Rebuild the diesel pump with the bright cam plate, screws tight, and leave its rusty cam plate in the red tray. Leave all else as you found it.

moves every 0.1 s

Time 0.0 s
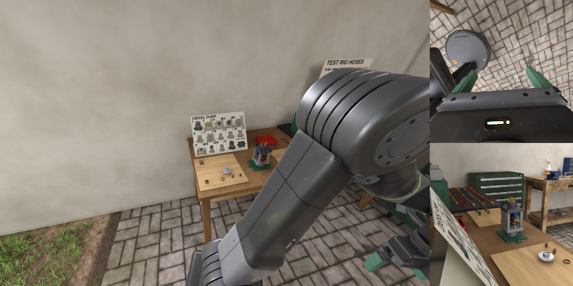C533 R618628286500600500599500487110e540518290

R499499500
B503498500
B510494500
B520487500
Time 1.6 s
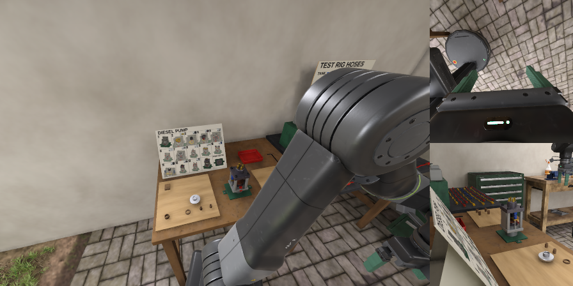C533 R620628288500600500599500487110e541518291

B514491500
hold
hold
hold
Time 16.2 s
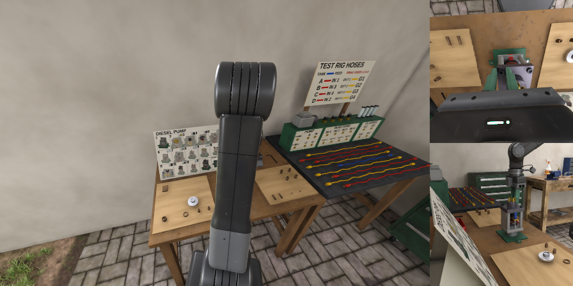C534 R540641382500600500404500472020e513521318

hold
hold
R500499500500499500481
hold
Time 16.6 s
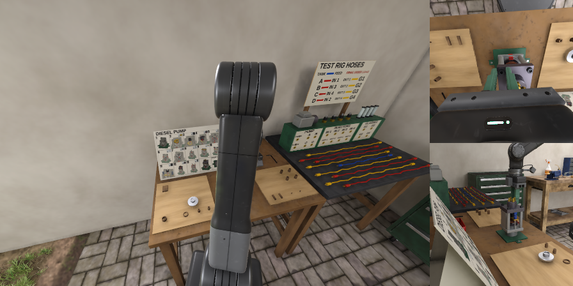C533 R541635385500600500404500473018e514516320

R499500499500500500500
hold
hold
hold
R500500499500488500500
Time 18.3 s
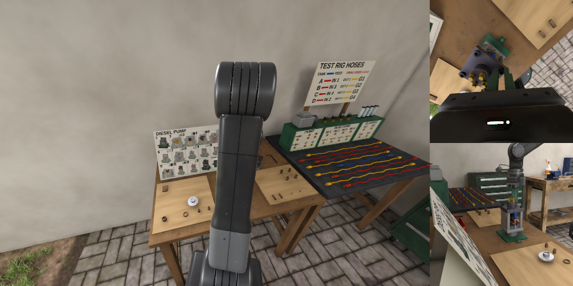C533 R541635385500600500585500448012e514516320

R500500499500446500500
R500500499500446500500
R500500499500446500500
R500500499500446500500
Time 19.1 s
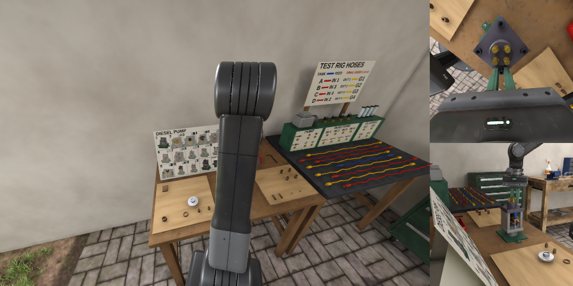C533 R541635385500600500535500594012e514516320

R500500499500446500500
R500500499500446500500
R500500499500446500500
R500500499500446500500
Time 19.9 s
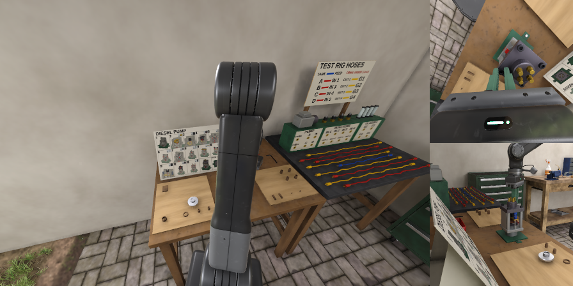C533 R541635385500600500418500557012e514516320

hold
hold
hold
hold
hold
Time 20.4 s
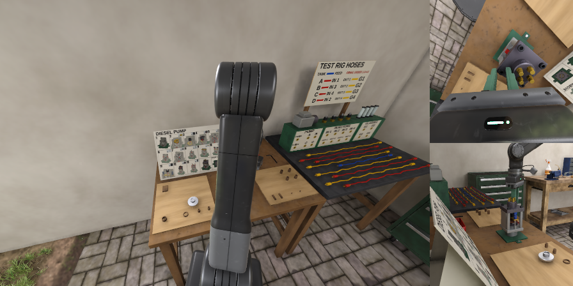C534 R540641382500600500418500557020e513521318

R499499499501512500500
R499499499501534500500
R500499499500549500500
R500500500500553500500
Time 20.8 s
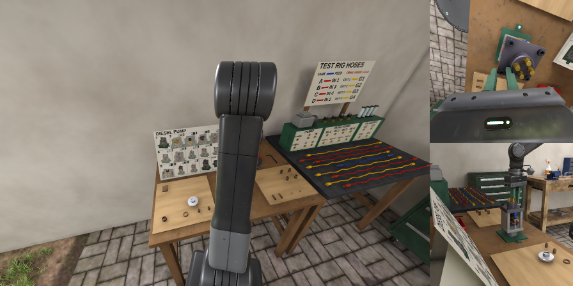C533 R541635385500600500451500587020e514516320

R500500500500554500500
R500500499500554500500
R500499499500554500500
R500499499500554500500
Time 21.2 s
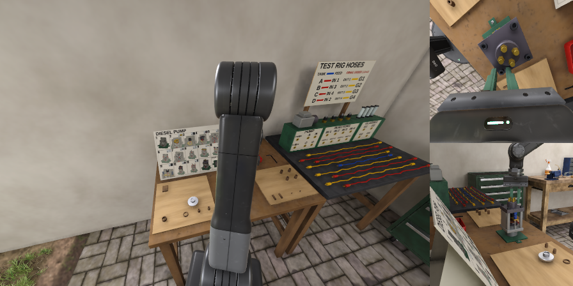C534 R540641382500600500531500595020e513521317

R499499499500554500500
R499500499500553500500
R500500499500553500500
R500500500500554500500
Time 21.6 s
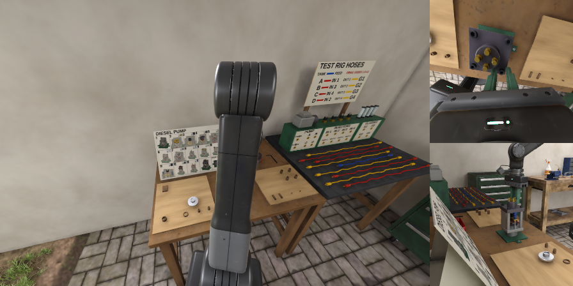C533 R541635385500600500591500541020e514516320

R500499500500554500500
R500499499500554500500
R500499499500554500500
R500500499500554500500
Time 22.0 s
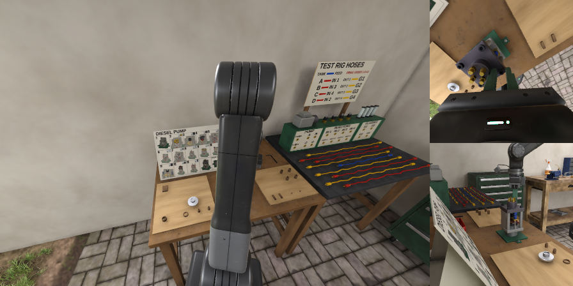C533 R541635385501600500592499460020e514516320

R500500499501554500500
R500500499501553500500
R499499499500553500500
R499499500500554500500
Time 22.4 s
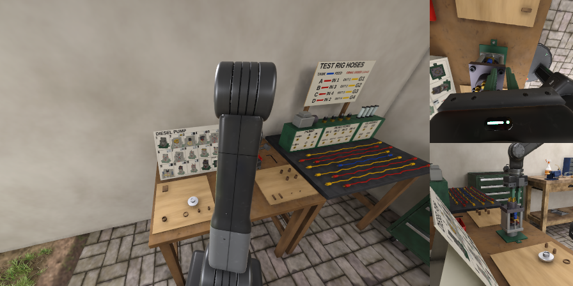C533 R541635385501600500532500405020e514516320

R500500500500554500500
R500500499501554500500
R500499499501554500500
R500499499500554500500
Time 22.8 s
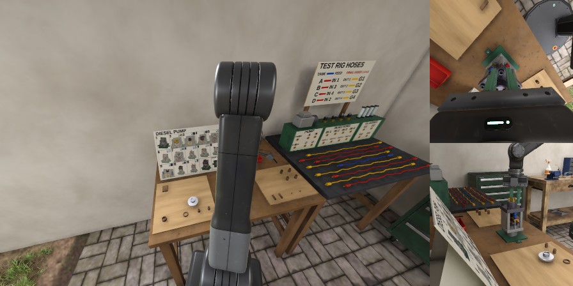C534 R540641382500600500452500412020e513521317

R500500499500553500500
R499500499500553500500
R499499499501542500500
R500499500501520500500
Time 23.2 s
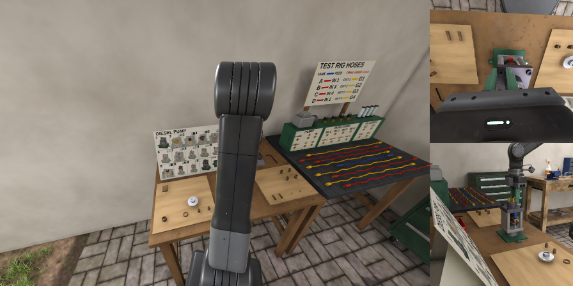C534 R540641382500600500405500469020e513521317

hold
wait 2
R499500499500500500481
hold
R500499499
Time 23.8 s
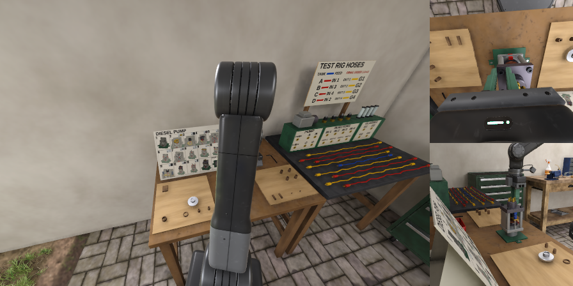C533 R541635385500600500404500473020e514516320

hold
hold
hold
R500500499500487500500
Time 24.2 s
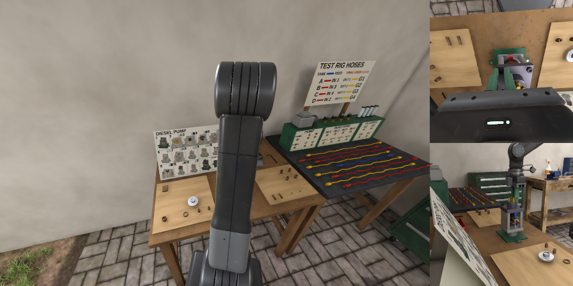C534 R540641382500600500404500473012e513521317

R500500499500465500500
R500499499500451500500
R500499499500447500500
R500499499500446500500
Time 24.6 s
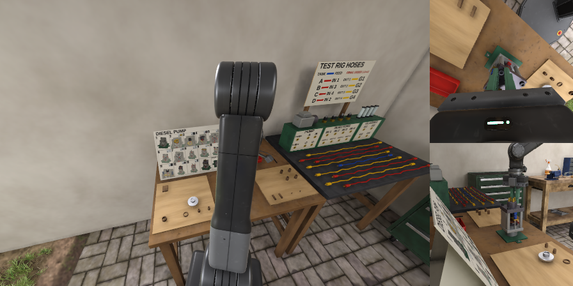C534 R540641382500600500450500413012e513521317

R500500499500446499500
R500500499500447499500
R500500499500446500500
R500500499500446500500
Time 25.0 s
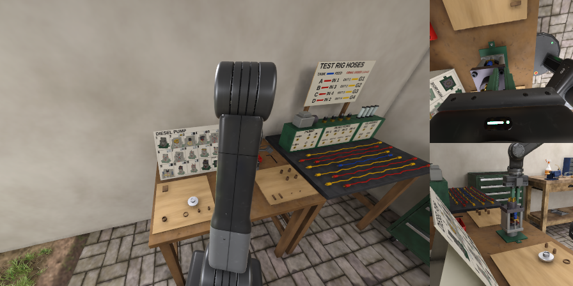C533 R541635385500600500529500404012e514516320

R500500499500446500500
R500499499499446500500
R500499499499447500500
R500499499500447500500
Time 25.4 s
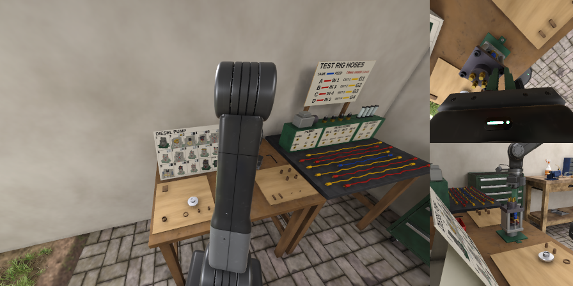C534 R540640382500600500586500449012e513521317

R500499499500446499500
R500499499500446499500
R500499499500446500500
R500499499500446500500
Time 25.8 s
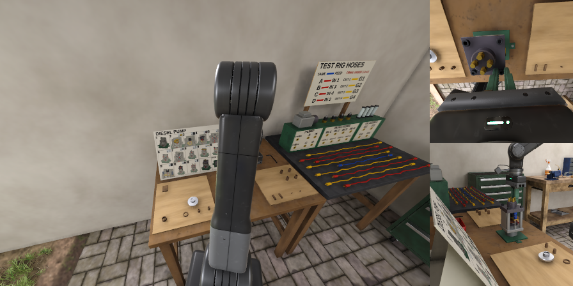C533 R541635385500600500593500538012e514516320

R500500499500446500500
R500500499500446500500
R500500499500446500500
R500500499500446500500
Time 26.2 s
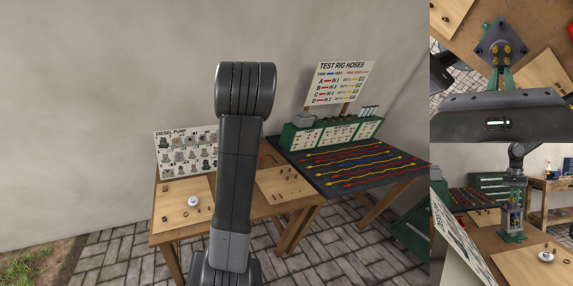C533 R541635385500600500534500594012e514516320

R500500499500447500500
R500500499500447500500
R500500499500446500500
R500500499500446500500
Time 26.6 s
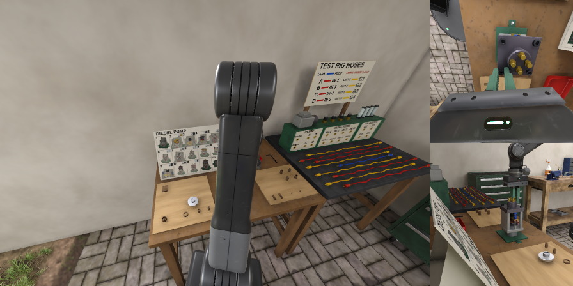C533 R541635385500600500454500589012e514516320

R500499499500446500500
R500500499500459500515
R500500499500481500507
hold
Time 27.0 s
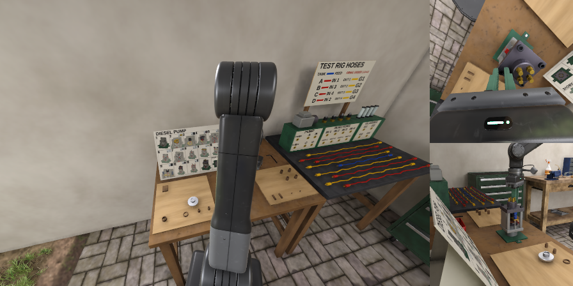C533 R541635385500600500418500557022e514516320

hold
hold
hold
R499499499500512500500
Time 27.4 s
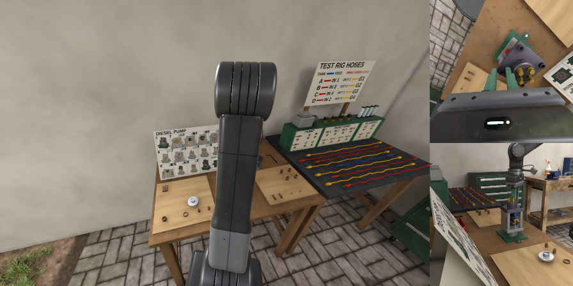C534 R540640382500600500419500559019e513521317

R500499499500534500500
R500499499500549500500
R500499500500553500500
R499500500500554500500
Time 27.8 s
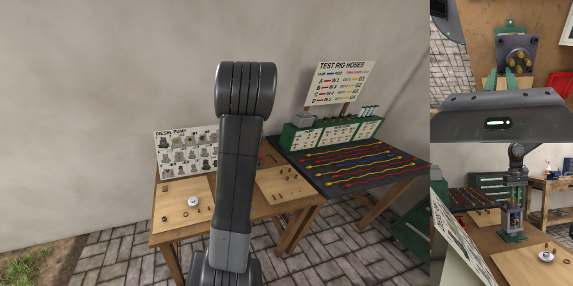C534 R540640382500600500479500598019e513521317

R500500499500554500500
R500499499500554500500
R500499499500554500500
R499500499500554500500
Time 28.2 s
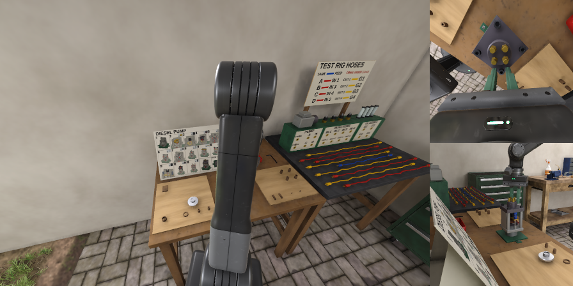C534 R540640382500600500559500581019e513521317

R500500499500554500500
R500499500500553500500
R500499500500553500500
R500500499500554500500
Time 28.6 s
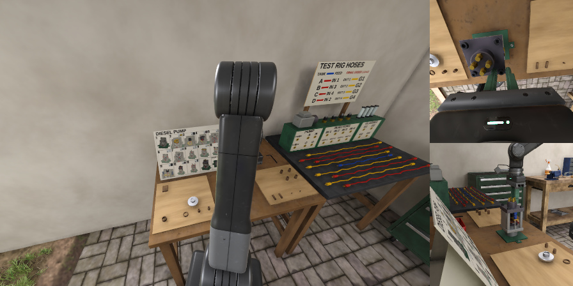C534 R540640382500600500599500512019e513521317

R500500499500554500500
R499499499500554500500
R499499499500554500500
R500500499500554500500
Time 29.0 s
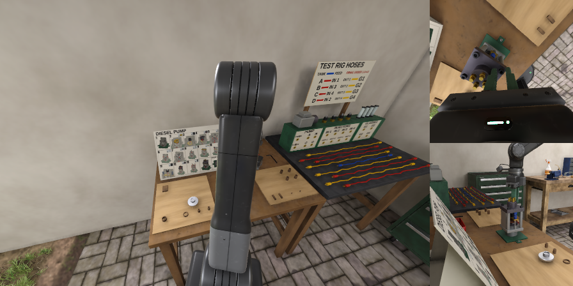C533 R541635385500600500575500434019e514516320

R500500499500553500500
R500499499500553500500
R500499500501554500500
R500500500501554500500
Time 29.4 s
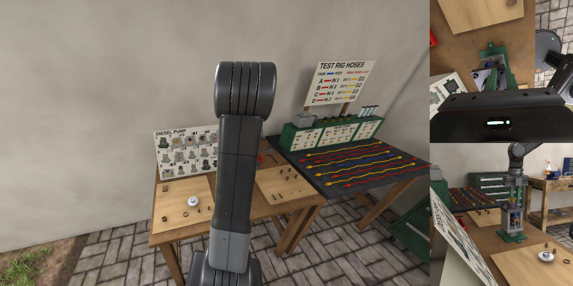C533 R541635385500600500502500400019e514516320

R499500499500554500500
R499499499500554500500
R500499499500554500500
R500500499500554500500
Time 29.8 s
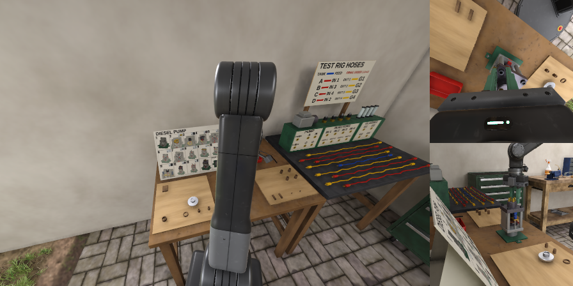C533 R541635385500600500435500424019e514516320

R500500499501553500500
R500499499501541500500
R500499499500519500500
hold
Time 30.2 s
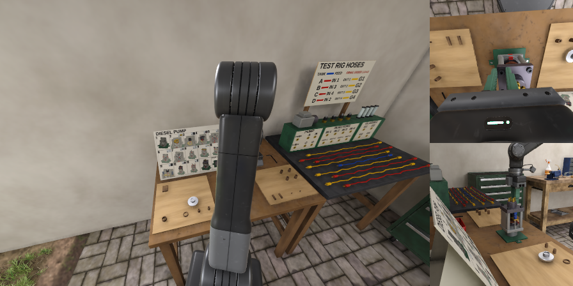C533 R541635385500600500404500473019e514516320

R499500500500500500500
hold
R500499499500500500481
hold
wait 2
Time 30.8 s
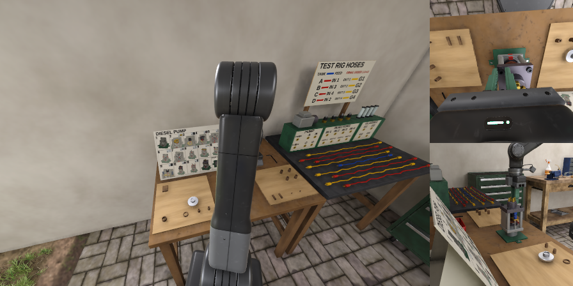C534 R540640382500600500404500472013e513521317

hold
hold
R500500499500488500500
R500500499500466500500
